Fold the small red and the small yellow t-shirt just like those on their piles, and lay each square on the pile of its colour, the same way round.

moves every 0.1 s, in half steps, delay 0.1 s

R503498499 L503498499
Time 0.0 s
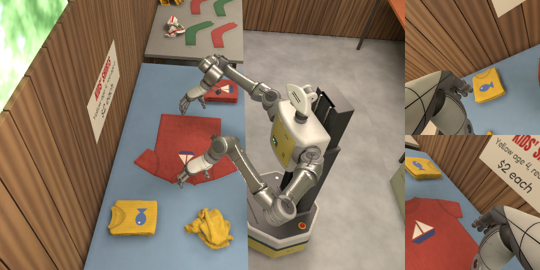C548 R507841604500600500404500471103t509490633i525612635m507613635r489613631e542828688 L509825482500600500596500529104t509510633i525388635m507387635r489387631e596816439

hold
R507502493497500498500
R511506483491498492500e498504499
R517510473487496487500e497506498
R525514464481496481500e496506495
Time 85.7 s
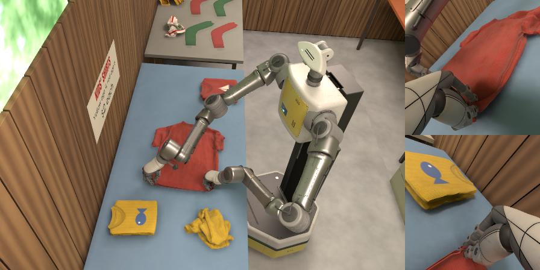C548 R457892521500600500407500462000t517542635i525555636m510558637r489551632e536828600 L534891517500600499583500445000t520443629i527434637m505444634r489446632e612825438

Rt497486499i500518500m498515498r500523500 Lt503473482
Rt497481500i500521500m499516499r500518500 Lt503473482
Rt496477501i499520499m499517500r500510499 Lt503473482
Rt498489500i500508499m499508500r500506500 Lt503473482
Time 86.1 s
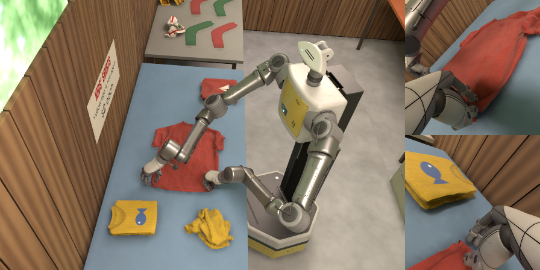C548 R457892521500600500407500462026t515530634i525573636m507572635r489572632e536828600 L534891517500600499583500445000t520443629i527434637m505444634r489446631e612825438

Rt500498500m500503500 Lt503473482
R501498503 Lt503473482
R492498502m500499501 Lt503473482
R480498502i500499500 Lt503473482
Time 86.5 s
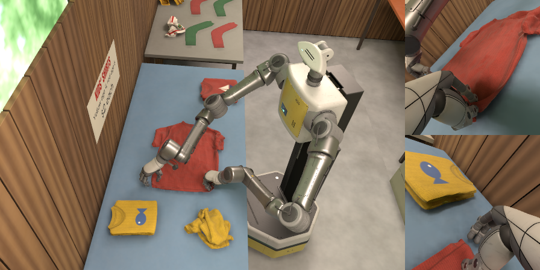C548 R456892521500600500407500462037t514524634i525577635m507577635r489577632e536828600 L534891517500600499583500445000t520443629i527434637m505444634r489446631e612825438

R473498502 Lt503473482
R472496503 Lt503473482
R479486503 Lt503473482
R487476509 Lt503473482
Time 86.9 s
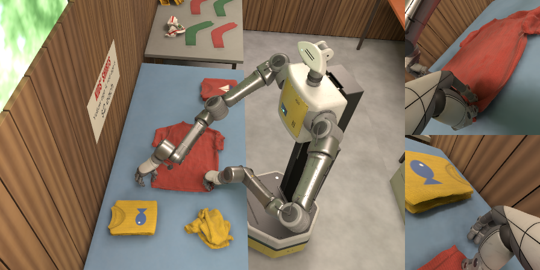C548 R450892521501600500407501462036t514525634i525576635m506577636r489577632e537824592 L534891517500600499583500445000t520443629i527434637m505444634r489446631e612825438

R499470513 Lt503473482
R507468519 Lt503473482
R515462524 Lt503473482
R521452530500498500500e479500567 Lt503473482
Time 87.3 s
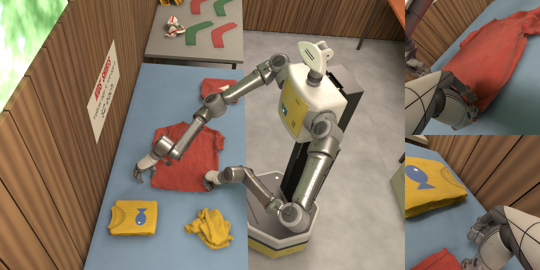C548 R449885524500600500407500462036t514525634i525576635m506577636r489577632e535823596 L534891517500600499583500445000t520443629i527434637m505444634r489446631e612825438

R532448542500496500500 Lt503473482
R545450552501496498500t500499500i500501500r500501500 Lt503473482
R553456558499494497500 Lt503473482
R558462558499492497500i500502500m500501499r500502500 Lt503473482
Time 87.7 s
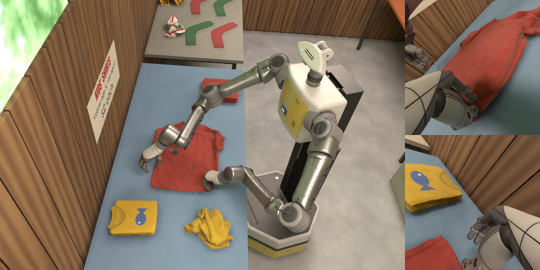C548 R458874534499600500409499459036t514524634i525577635m506577636r489577632e530826620 L534891517500600499583500445000t520443629i527434637m505444634r489446631e612825437

R563468557501492498500t500499500 Lt503473482
R567472555501492498500t500499500m500502500r500502500e504504579 Lt503473482
R567474555499490497500t500499500 Lt503473482
R570478554499490497500t500498500i500502500m500502500r500502500 Lt503473482
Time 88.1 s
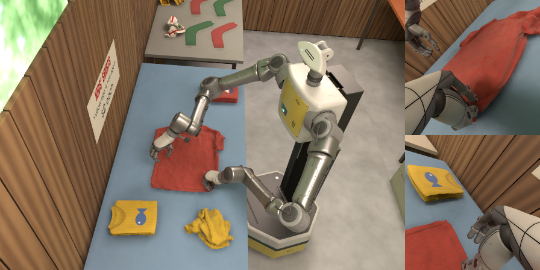C548 R472867546499600500411499453039t514523634i525578635m506578635r489579632e532828640 L534891517500600499583500445000t520443629i527434637m505444634r489446631e612825438

R571480552501490498500m500502500 Lt503473482
R571482552502490497500 Lt503473482
R571484552502490497500t500499500 Lt503473482
R571488552501488498500t500499500i500501500m500501500r500501500e521494568 Lt503473482
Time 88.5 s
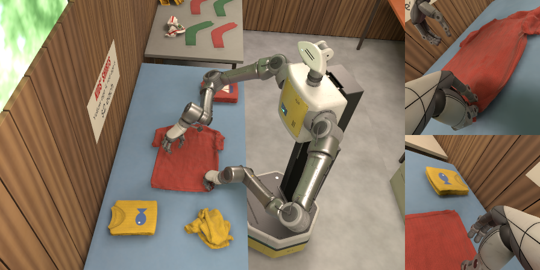C548 R488863558499600500415499447042t514522634i525580635m506580635r489581632e536829655 L534891517500600499583500445000t520443629i527434637m505444634r489446631e612825438

R573492553499488497500t500499500e524492567 Lt503473482
R573494553499488497500t500499500 Lt503473482
R573498553501488498500 L502498501t503473482
R573500553501488498500 Lt503473482
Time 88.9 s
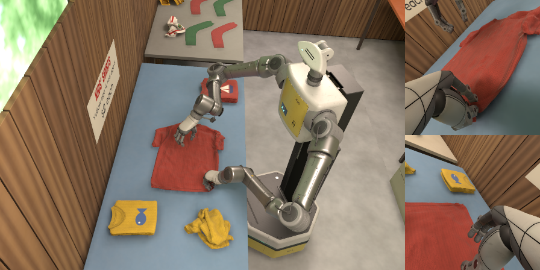C548 R501862568499600500420499441044t514521634i525581635m506581635r489582632e541828667 L534891517500600499583500445000t520443629i527434637m505444634r489446631e612825438

R573502553501486498500 Lt503473482
R571506552501486498500 Lt503473482
R571508552501486498500 Lt503473482
R569510551501484498500 Lt503473482
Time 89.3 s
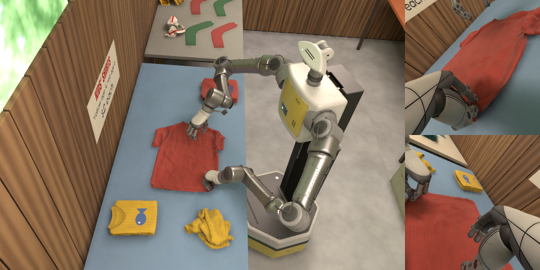C548 R518863581499600500427499432044t514521634i525581635m506581635r489582632e552827685 L534891517500600499583500445000t520443629i527434637m505444634r489446631e612825438

R551508535501488498500 Lt503473482
R529506518501494498500 Lt503473482
R517506511 Lt503473482
R513504509501496498500 Lt503473482
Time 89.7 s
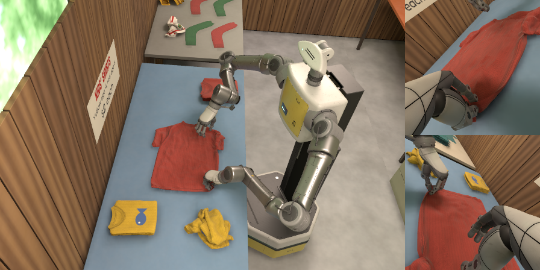C548 R526865587499600500431500428044t514521634i525581635m506581635r489582632e558826692 L534891517500600499583500445000t520443629i527434637m505444634r489446631e612825438

R515502510e501484513 Lt503473482
R516502508500496500500e490460515 Lt503473482
R515502510e479432518 Lt503473482
R515502502500496500500e463406514 Lt503473482
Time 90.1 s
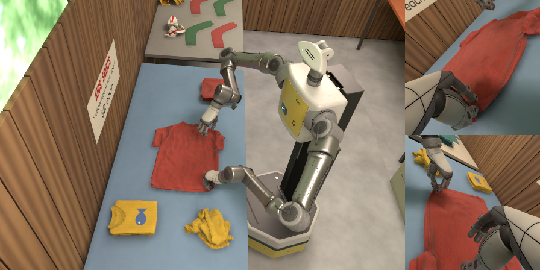C548 R529866588499600501433500426044t514521634i525581635m506581635r489582632e558821695 L534891517500600499583500445000t520443629i527434637m505444634r489446631e612825438

R517502496498494499500e443370497 Lt503473482
R517502511e444342491 Lt503473482
R526504531501496498500e461346487 Lt503473482
R542508539501492498500e477374488 Lt503473482
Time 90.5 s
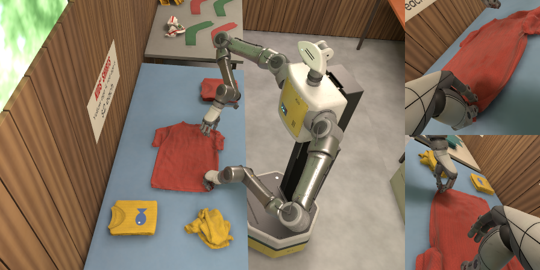C548 R532867590499600500435500424044t514521634i525581635m506581635r489582632e548795695 L533891517500600499583500445000t520443629i527434637m505444634r489446631e612825438

R551514539499488497500e490410486 Lt503473482
R552516538499486497500e499440494 Lt503473482
R550516534501488498500e503466499 Lt503473482
R540514526501490498500e502480501 Lt503473482
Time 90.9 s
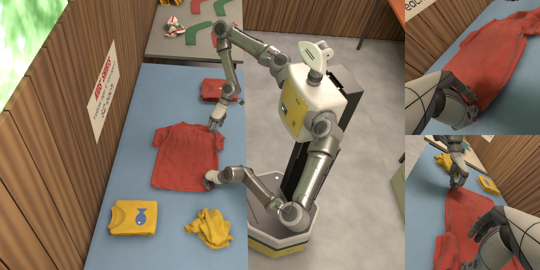C548 R542870599499600500442500419044t514521634i525581635m506581635r489582632e546775694 L534891517500600499583500445000t520443629i527434637m505444634r489446631e612825438

R529512518501492498500e504492505 Lt503473482
R515506510e502498501 Lt503473482
Lt503473482
Lt503473482
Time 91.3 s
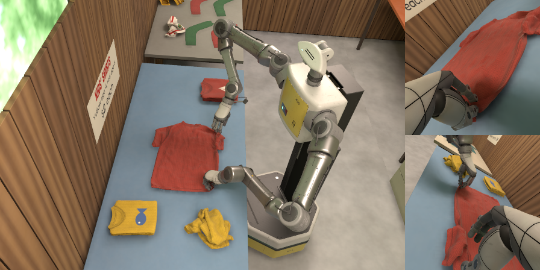C548 R547872602500600500445500416044t514521634i525581635m506581635r489582632e547773695 L533891517500600499583500445000t520443629i527434637m505444634r489446631e612825438

Lt503473482
Lt503473482
Lt503473482
R504498498 Lt503473482
R502500497 Lt503473482
R502500497 Lt503473482
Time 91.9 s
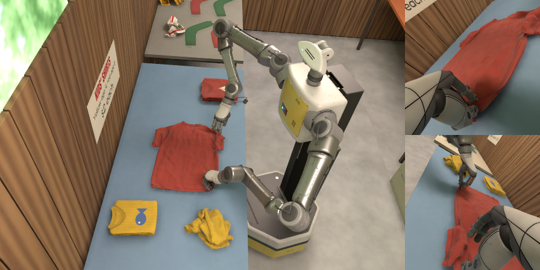C548 R547872602500600501445500416044t514521634i525581635m506581635r489582632e546773694 L534891517500600499583500445000t520443629i527434637m505444634r489446631e612825438

Lt503473482
Lt503473482
Lt503473482
Lt503473482
Lt503473482
R503498499500498500500 Lt503473482
R501500498500496500500 Lt503473482
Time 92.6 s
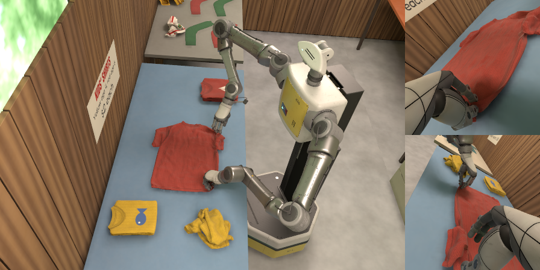C548 R547872602500600501445500416044t514521634i525581635m506581635r489582632e546773694 L534891517500600499583500445000t520443629i527434637m505444634r489446631e612825438

R502500497500492500500 Lt503473482
R504502493500488500500 Lt503473482
R504504490500484500500 Lt503473482
R505508489500480500500 Lt503473482
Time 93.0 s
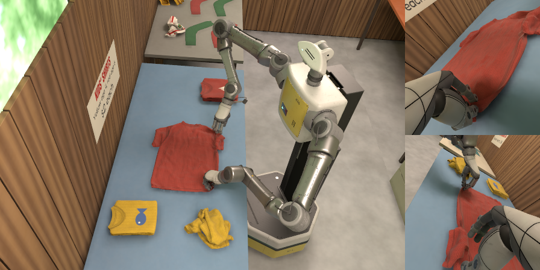C548 R548873601500600501452501412044t514521634i525581635m506581635r489582632e545772693 L534891517500600499583500445000t520443629i527434637m505444634r489446631e612825438

R506510487500476500500 Lt503473482
R505514484500476500500 Lt503473482
R504516486500476500500 Lt503473482
R506520487498476499500 Lt503473482
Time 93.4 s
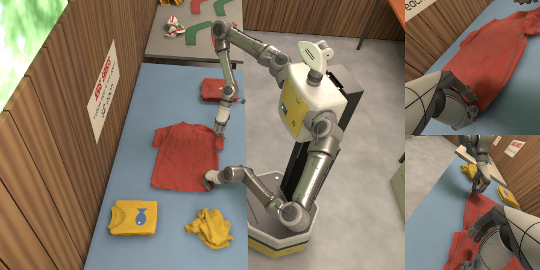C548 R548876598500600501468501405044t514521634i525581635m506581635r489582632e542773690 L534891517500600499583500445000t520443629i527434637m505444634r489446631e612825438

R508526488498476499500 Lt503473482
R508532488500478500500 Lt503473482
R506534490500480500500 Lt503473482
R506538490500484500500e481528478 Lt503473482
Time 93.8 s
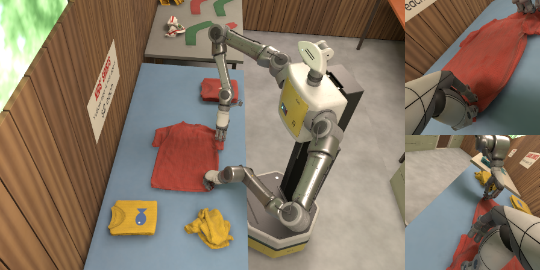C548 R549881595500600500484500401044t514521634i525581635m506581635r489582632e539776687 L534891517500600499583500445000t520443629i527434637m505444634r489446631e612825438

R505538492500488500500e483530478 Lt503473482
R505532496500492500500 Lt503473482
R504526498500496500500 Lt503473482
R503520499500498500500 Lt503473482
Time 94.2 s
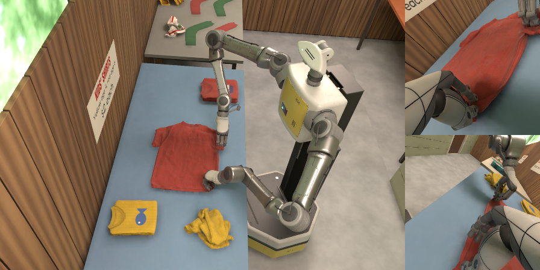C548 R550890594500600500494501400044t514521634i525581635m506581635r489582632e536784683 L533891517500600499583500445000t520443629i527434637m505444634r489446631e612825438

R503514499 Lt503473482
R503508499 Lt503473482
Lt503473482
Lt503473482
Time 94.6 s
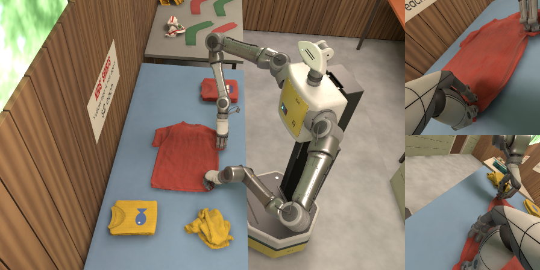C548 R550893593501600501495501400044t514521634i525581635m506581635r489582632e536786682 L534891517500600499583500445000t520443629i527434637m505444634r489446631e612825438

Lt503473482
Rr500500499 Lt503473482
Lt503473482
Lt503473482
Lt503473482
R502502501t500501500i500499500m500499500r500499501 Lt503473482
Ri500501500m500500501r500497501 Lt503473482
Rt501518497i499491499m500495499r500495500 Lt503473482
Rt503535490i498482496m500490497 Lt503473482
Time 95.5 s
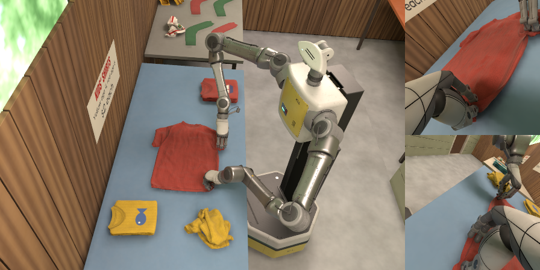C548 R550893593500600501495501400044t514521634i525581635m506581635r489580632e536786682 L534891517500600499583500445000t520443629i527434637m505444634r489446631e612825438

Rt505546482i498474493m500486496r500496500 Lt503473482
Rt503533485i498479494m500487497r500494500 Lt503473482
R503500499t500512495i499489497r500492500 Lt503473482
Rt498504500i499491498m500496500r500492500 Lt503473482
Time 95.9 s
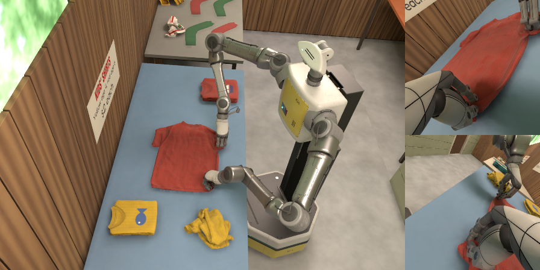C548 R550894593501600500495500400000t520553626i524566633m506567632r489573631e536787682 L534891517500600499583500445000t520443629i527434637m505444634r489446631e612825438

Rt498498503i500494499m500498501r500493500 Lt503473482
R502502501t497492505i500497500m500500502r500495500 Lt503473482
Rt497491504i500498500m500500501r500495500 Lt503473482
Rt498492503i500499501m500500501r500496500 Lt503473482
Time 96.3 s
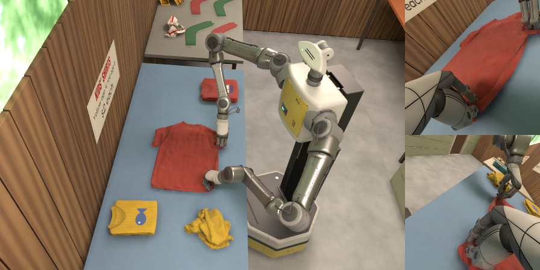C548 R550894593500600500495500400001t518547630i524565634m506566634r489567631e536787682 L534891517500600499583500445000t520443629i527434637m505444634r489446631e612825438

Rt498494502i500500501r500496500 Lt503473482
Rt498494502i501503501m500502501r500500499 Lt503473482
Rt498490502i501506501m500505501r500505500 Lt503473482
R502504501t498488502i501509501m500507501r500509500 Lt503473482
